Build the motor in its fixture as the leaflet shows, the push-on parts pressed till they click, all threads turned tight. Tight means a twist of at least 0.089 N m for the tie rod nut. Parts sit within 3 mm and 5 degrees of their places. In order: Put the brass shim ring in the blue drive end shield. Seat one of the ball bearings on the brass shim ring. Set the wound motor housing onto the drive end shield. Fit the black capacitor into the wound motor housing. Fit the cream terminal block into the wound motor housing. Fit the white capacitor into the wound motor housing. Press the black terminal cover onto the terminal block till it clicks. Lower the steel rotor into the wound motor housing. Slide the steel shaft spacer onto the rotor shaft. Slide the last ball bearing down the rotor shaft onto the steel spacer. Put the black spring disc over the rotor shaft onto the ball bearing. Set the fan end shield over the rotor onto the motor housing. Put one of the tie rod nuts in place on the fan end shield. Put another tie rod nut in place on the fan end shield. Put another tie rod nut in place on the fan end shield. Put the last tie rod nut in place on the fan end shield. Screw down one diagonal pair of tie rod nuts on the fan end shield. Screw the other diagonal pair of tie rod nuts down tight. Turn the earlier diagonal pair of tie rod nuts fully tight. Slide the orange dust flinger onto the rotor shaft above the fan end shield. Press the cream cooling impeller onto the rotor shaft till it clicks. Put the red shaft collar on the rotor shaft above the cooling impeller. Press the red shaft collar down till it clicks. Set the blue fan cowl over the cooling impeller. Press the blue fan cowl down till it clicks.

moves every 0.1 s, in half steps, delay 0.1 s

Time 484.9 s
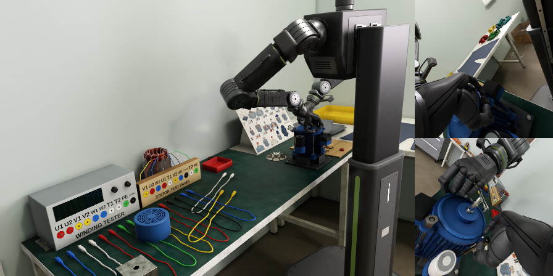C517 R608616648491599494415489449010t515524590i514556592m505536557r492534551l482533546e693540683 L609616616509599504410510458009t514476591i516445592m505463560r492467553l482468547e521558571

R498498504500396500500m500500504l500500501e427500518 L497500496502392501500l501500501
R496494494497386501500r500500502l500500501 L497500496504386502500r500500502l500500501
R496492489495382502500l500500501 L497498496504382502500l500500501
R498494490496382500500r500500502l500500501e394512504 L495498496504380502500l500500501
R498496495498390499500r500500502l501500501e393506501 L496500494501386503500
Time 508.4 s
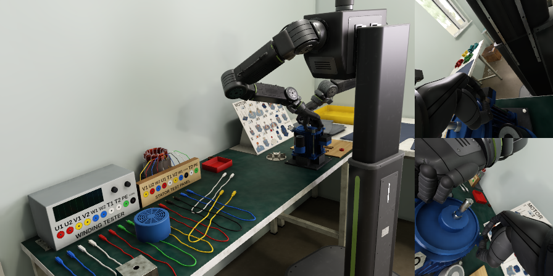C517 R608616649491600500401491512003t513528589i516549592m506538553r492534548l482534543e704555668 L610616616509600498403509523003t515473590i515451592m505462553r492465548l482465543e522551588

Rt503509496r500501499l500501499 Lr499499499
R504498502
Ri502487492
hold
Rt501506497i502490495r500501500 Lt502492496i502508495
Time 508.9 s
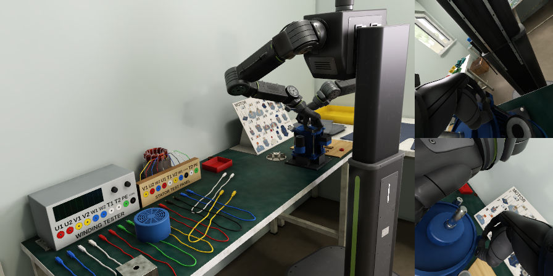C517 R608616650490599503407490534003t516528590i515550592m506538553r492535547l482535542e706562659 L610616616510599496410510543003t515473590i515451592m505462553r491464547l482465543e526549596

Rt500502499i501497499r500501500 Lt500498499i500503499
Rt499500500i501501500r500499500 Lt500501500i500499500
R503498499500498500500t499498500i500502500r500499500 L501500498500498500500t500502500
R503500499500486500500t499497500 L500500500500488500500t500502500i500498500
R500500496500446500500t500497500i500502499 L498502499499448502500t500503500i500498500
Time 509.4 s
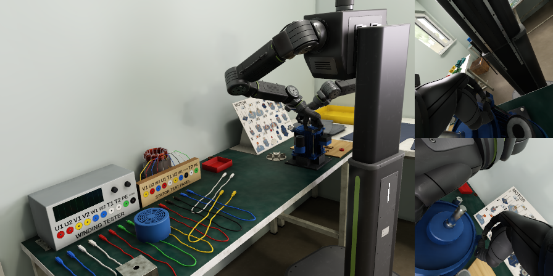C517 R608616650490599503406490534005t515527590i516552593m506538553r492535547l482535542e706562659 L610616616510599496410510542005t515474590i515450593m505462553r491464547l482465543e526549596

R498500495500406500500t500497500i500503499 L496500498500406500500t499504500i499496500
R497498496500386500500 L495498496500386500500t500502500
R496496500499386502500t500499500e429392619 L498496495502384496500m500501504r500500501l500500502
R496494503499392502500m500499503r500500502l500499503 L500496496504390497500t500499500i500499499m500500505r500501505l500501503
R498496508500396500500i499500500m500500505r500499503l500499502e395404591 L500498496503392499500m500500505r500500504l501502505
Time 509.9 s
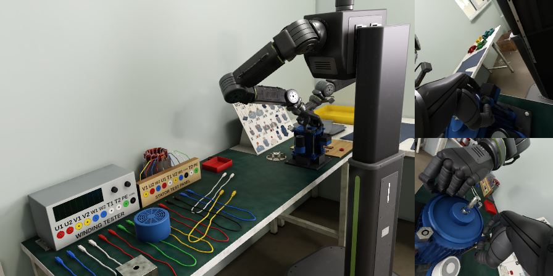C517 R608617648491600496406490468010t515524590i516555592m506538553r492535547l482535542e701548675 L609616616509600502403510478010t515477590i514446593m505463555r491465548l482465544e520554580

R500496509500398500500t499500501m500500505r500499506l501498505e407442559 L497498496503394499500m500500505r500501503l500501503
R498496504500390500500m499500505l500499502e411482532 L497500496502386501500m500501504r500500502l500500503
R495494496497376501500m499499504l501498503 L495500496502374501500m500501504l500500501
R495494491496364503500m500499504r500500502l500499502e385514513 L495498496504362502500r500500502l500500501
R499494488496358500500m500500502e368512507 L495498496504358502500l501500501
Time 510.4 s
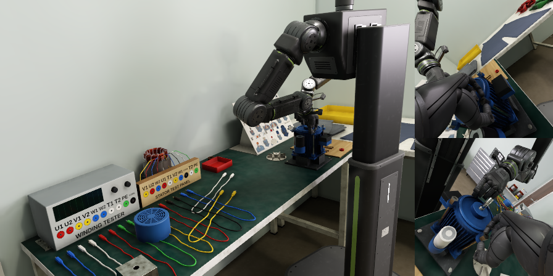C517 R608617650496600493450492414009t515524591i515555592m505537560r492534553l482533547e681538687 L609616616506600507442510419009t515476590i515445592m505463561r491465553l482467548e533570549

R502494487496388500500m500500501r500500502e393508501 L497498492504386502500r500500502
R504496493498434499500l500500501e434502499 L499498493503430504500
Rl500501501 L500498496501470503500l500500501
Lr500501501
hold
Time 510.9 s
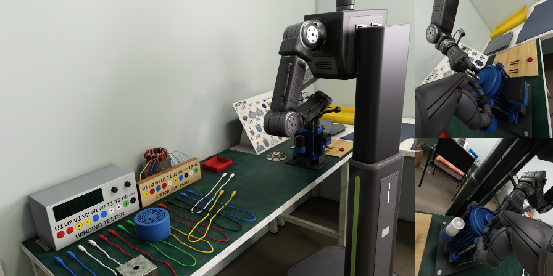C517 R608616648501599489516489402009t514524591i515555592m505537562r492534555l482533549e663539688 L609616615499599511507511401009t515476590i515445592m505464562r491465555l482467550e557580533

hold
Rt500504500i500496500m500500501l501500501 L499500497t500496500i500504500
R502498496500504500500t500505500i500495500 Lt500495500i500505500
R501498498i500495500 L500500500500502500500
R499498497500504500500t500498500i501494500 L500500500i501505500
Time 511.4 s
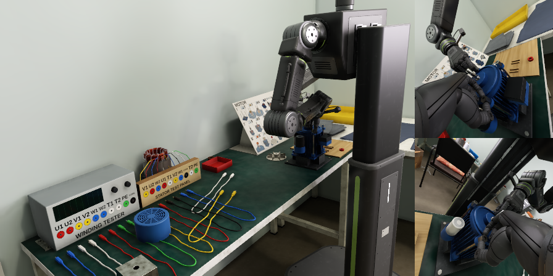C517 R608616649502599489515489402005t514527591i515552592m505537562r492534555l483533550e663539688 L608616615499599510508510401004t515473591i515449592m505464562r491466556l482467550e557580533

Ri501494499 L500500500500502500500t500501499i500502499
R501500498502510501500t500500498i500498498 L501500498500510500500t500496497i501505497m500500498r500500498l501500499
R502500501502548501500t501507496i501495496m500500498r499500498l500500498 L502500501500548500500t501491495i502509494m500500497l501500498
R501500503500590500500t501511495i502491494m500500497 L502500501500592500500t501490495i502510494r500500497
R501498503500622500500t501511495i502490494r500500497l500500498e612488494 L502500501500624500500t502489495i502511495m500500497l500500498e348440593
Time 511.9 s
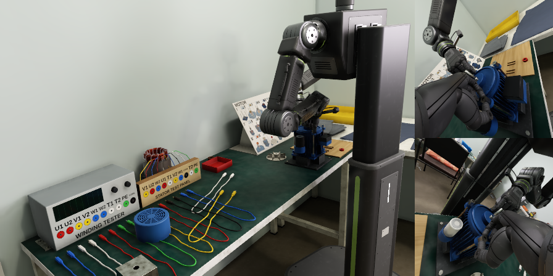C517 R607616648500599490500490401004t514526590i515548591m505537562r492534554l482533549e666539688 L608616616501599510492510401003t514473590i516451591m505464560r491466554l482467549e554579535

R503498504500634500500t502511495i502489494m500500497l500500498 L504498502500634500500m500500497r500500498l500500498
R505498504499628502500m500500497r500500498 L502498501500626500500r500500498
R505498503498614504500r500500498l501500498e581492484 L502498501498614499500m500500497r500500498l501500498
R504496497496604505500t500510496m500500497r500500498e590534457 L502500501498604499500
R504496495496602503500 L503498499498604499500m500500497r500500498l500499498
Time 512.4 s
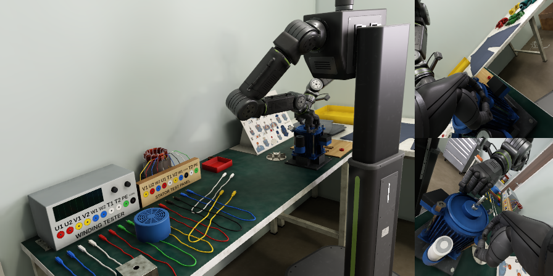C517 R607616650493600495423492437003t516528589i515549592m505537557r492534551l482533546e686536687 L609616616508600506417510444003t514473590i515451592m506463556r492467551l482467546e527566558

R506498496498604504500i502487493m500500498r500500498l500500498 L503498499498606499500
R505498498502614501500m500500498r500500498 L501500498498612499500
R506498501502628501500 L501500498498624499500t502488495i502510494m500499499r500499498l500499498e529436650
R505496503503614504500 L501498498498610499500
R505496503503578504500t504510495m500501499r500501499l500501499 L502496496499572497500
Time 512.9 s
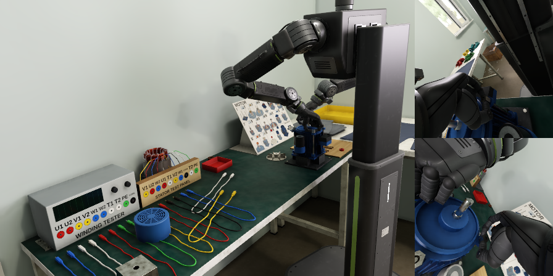C517 R608616649492600500401492511002t512528590i519548592m505537554r492533549l482533544e704554669 L610616616509600498403509522002t515472590i517451592m506463553r492466548l482465544e522549590

hold
Lt503490495i500512493r500499499
hold
Ri499487491m500500499r499501499l500501499
Rt502507497i498489493 Lt502492496i502509495r500499500
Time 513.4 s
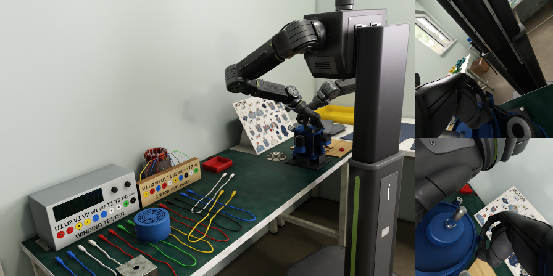C517 R608616650491600503407490535002t514528590i519549593m505538553r492534548l482534543e706562660 L610616616510599496410511543002t514472590i515451592m505463553r492465547l482465543e526547598

Rt501502499i500496498m501500500r500501500l501500500 Lt501497499i501503499r500500501
R504498500502498501500t499500500i503500500m500500501r501499501l500499501 Lt499500500i500499500r500501500
Rt499499500i504501500 L499500497500498500500t500502500r500501500
R503498499500492500500t499498500i502501500 L501500498500492500500t500502500i500498500
R499500497500460500500t500497500i501501499 L498500499500460500500t500503500i500498500
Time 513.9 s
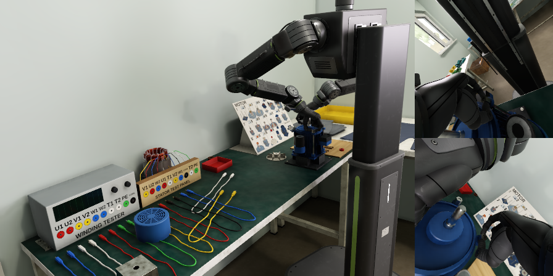C517 R608616650490599503407490534005t514528590i519551594m505538553r492534548l482534544e706561660 L610616616510599496410511542005t514473591i515449593m506463553r492465547l482465543e526547598

R497500496500422500500t500496500i500504499m500499502r500500501l500500501 L498502499501424503500t500504500i500496500
R497500496500396500500t500498500i496504498m500500505 L497500496500396500500t500502500
R496498498499386502500m500500505r499500504l501499504 L500498496501388498500
R497496501499390502500i496501499m500500505 L500496496502390496500m500501504r500501502l500501503
R497494505499396502500i498499500m500499504l500499502 L500496496504394497500i499500499m500500505r500501505
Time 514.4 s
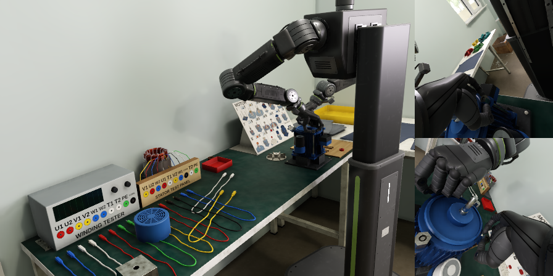C517 R608617648491600497404490474010t514524590i516556592m505537558r492534551l482533546e702550673 L609616616509600501402509485010t514476591i515445593m506463553r492466547l482465543e520550585

R498496508500398500500m500499503r500500502l500500501 L497498496503392499500m500500505l500502505
R498496508500394500500m500500502r500500502l500500501 L495500496502388501500m500500505
R498494499497386501500 L495500497502382501500r500500502l501501503
R496494494496380503500r500500502l500500501 L495500497504378502500m500500503r500500502
R497494492497378501500l500500502e394514508 L495498496504378502500e631570386
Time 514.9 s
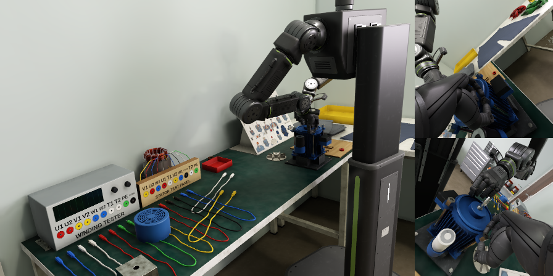C517 R608617650495600493442491419009t514524590i515555592m505537562r492534554l482533548e683537687 L609616616507600507435510425009t514476591i514445592m506463560r492467552l482467548e530568553

R500496491498380499500 L496498494504378502500r500500502l500500501
R498498495498404499500 L496498494502402501500e631544428
R499498497498442499500 L498500495501440503500
L500500496501472503500
hold
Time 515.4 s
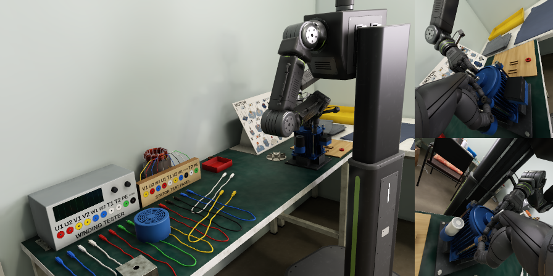C517 R607616649501599489515489402009t514524590i515555592m505537562r492534555l482533550e664540688 L608616616500599510506510401009t514476591i514445592m506463562r492467555l482467550e555579534

hold
hold
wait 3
R501498498t500504500i500495500 L501500498500502500500t501495500i501505500m500500501
R502498496
R502498496500502500500i501495500 Lt500496500
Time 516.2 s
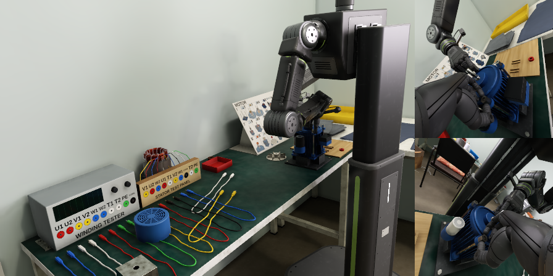C517 R608616649502599489516489402008t514525590i515554592m505537562r492534555l482533550e663540688 L608616615499599511508511401008t514475591i515446592m506463562r492467555l482467550e557580533

Rt501498500i501494500 L500500500500502500500t500503500i501505500
Lt500501499i500502499
R501498498502502501500t500501499i500498498 L501500498500502500500t501496497i501505497m500500498r500499499l500500499
Rt501507497i501495496m500500498r500500498l500500498 L501500498500502500500t501490495i501509494m500500497r500500497l501500498
R500500500500510500500t501511495i502491493m500500497l501500498 L501498498500510500500t501490495i502510494
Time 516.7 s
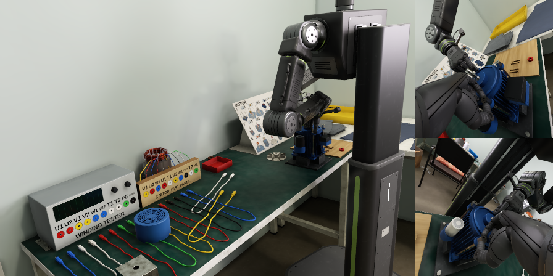C517 R608616648502599489515489402005t515525590i515548593m505537562r492534555l482533550e664540688 L608616616499599511507511401004t515474590i516451591m506463562r492466555l482467549e557580534

R500500500500548500500t501511495i502490493r500500497e546494502 L502498501500548500500t501489495i502511494m500500497r500500498l501500498
R502500501500592500500t501511495i502488493m500500497l501500498 L504498502500592500500m500500497r500500498l500500498
R502498501500622500500i502488494r500500498 L504498502500624500500r500500498
R503500504500634500500m500500497r500500498l500500498e611480492 L504498502500634500500m500500497r500500498l500500498e350426625
R505500504500626500500r500500498l500500498 L502498501500626500500
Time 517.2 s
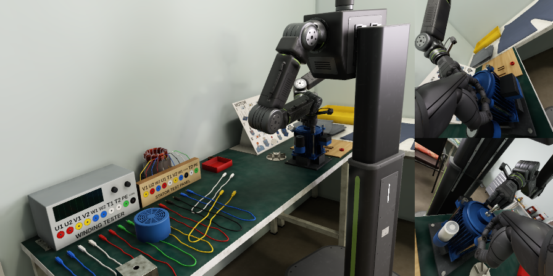C517 R607616649498600490483490402004t514527590i516548591m505537558r492534552l483533548e675539688 L609616616502599510474510404003t513473590i517452591m506463558r492466551l483467547e542575541

R505498503497614501500e579490485 L502498501498612499500m500500498r500500498l500499498
R504498497496604503500m500500498r500500498l500500498e591538455 L502498501498604499500t504489495m500500498
R504498495496602505500 L503498499498602499500
R506498496498604504500 L500498500498604499500m500500498r499499499l500499499
R507498499501614503500m500501498r500501498l500501499 L501498498498612499500e501414661
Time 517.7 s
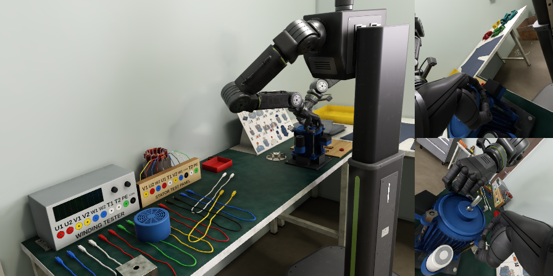C517 R607616649493600495415491449003t514527590i515548592m505537555r492533550l482533545e694541682 L609616616509599505410510458003t513473590i517452591m506463555r492467549l482466544e521558571

R507500499502628501500 L501498498499624502500
R506498501504614502500 L501496498500610500500
R505498503503578504500 L501496498499572497500m500499499r500499499l500499499
hold
Ri503487491r499501499l500501499
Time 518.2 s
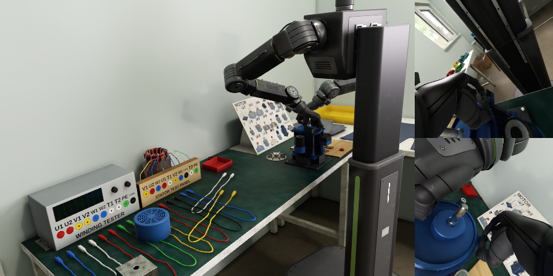C517 R608616649490599502405490529003t514528590i515550593m505538553r492534548l482534544e706561661 L610616616509600497408510538002t515472590i517451592m506463553r491465548l482465543e525546598

hold
hold
Rt501507497i502490494r500501500 Lt502492496i500510494r500499500
R504498500501498498500t501502499i501496498r501500500 Lt501497499i500503499
Rt500499500i500501500 L501498498499498502500t500501500i500499500r500501500
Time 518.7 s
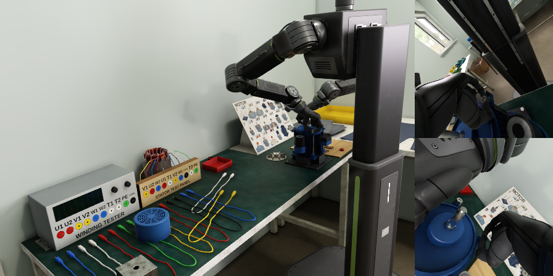C517 R608616649490599503407489535003t514528590i515549593m505538553r491535547l482535543e706562659 L610616616510599496410511542003t515472590i517451592m506462552r492464547l482465543e526546599

R504498500501490498500t500498500r500499500 L501498498499490502500t500502500r500501500
R501500498500452500500t500497500i500502500 L498500499501452503500t500503500i500498500
R499502497500410500500t500497500i500502499 L496502498502410501500t500503500i500498500
R497500496500386500500t499496500i499503499 L497500496501388498500t500503500i500497500
R496498498499384502500t499499500i499503499 L500496496502386496500
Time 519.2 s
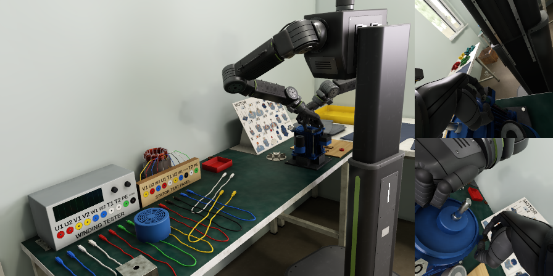C517 R608616649490600500400490503008t515525590i515553593m505538553r492535547l482535543e706557665 L609616616508600499401508512008t515475590i517447592m506462552r492465547l482465543e523547594

R497496501499390502500r500500501l500499501 L500496496502390496500t500501500
R499496506499396502500m500499504l500499503 L499498497504392497500i499499499m500501504r500500502l500501503
R498496508502400501500t501500500i500500499m500498506r500500504 L497500496503392499500i498499499m500502506r500501505
R497496505500392500500m500499506r500499504l501499505 L495500496502386501500m500501507r500501504l501502505
R496494498497376501500m500500505r500501504l500500503e400502522 L495500496502374501500m500500506l500501502
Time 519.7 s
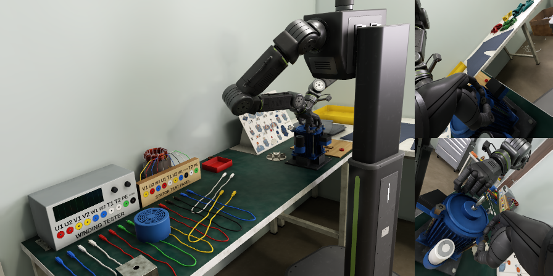C517 R608617649493600494428491432009t514524590i514556592m505536557r492534550l482534545e689538685 L610616616509599506422510439009t515476590i516445591m506464557r492466550l481466545e523562564

R497494492496364500500t500500501m500500504r500500504 L495500496504362502500i499500500r500500502l501502503
R498494490497358501500i500500501r500500503l500500501 L495498496504356502500
R499496493497386501500m500500501e387506503 L496498494504382502500m500500501r500500502
R499496497498430499500 L496498494501428503500r500500502l500500501e601528447
Rr500500501l500500501 L497498496501468503500
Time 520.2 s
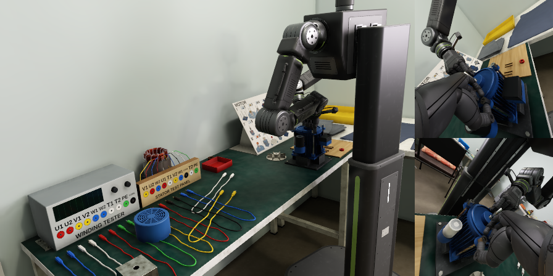C517 R608616648500599489503489401009t514524591i515555592m505536562r492534554l482534548e667539688 L609616616502599510494510401009t515476590i515445591m506463561r492466553l482468549e551579537

R500500500501490498500 Lr500500502
Ll500499501
Rl501499501 Lm500500501
Rt500503500i500496500m500500501 Lt500497500i500503500
Rt500505500i501494500 Lt500495500i501505500
L501502498
